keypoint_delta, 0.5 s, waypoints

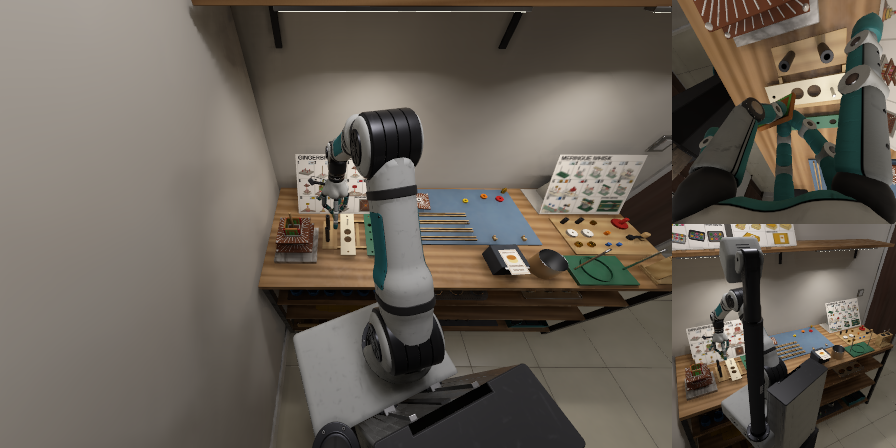R -6 688 613, -5 99 -16, 93 11 35, 4, tips 0 -9 146, 97 -31 142, 6 8 146, -6 8 146, -90 -30 145. Base. Camera 1761, 0 78 62, 100 0 0

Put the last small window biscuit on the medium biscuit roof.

R360493494498496482492494466t500518488i503499498m490486489r510486489l500500500 B500500500
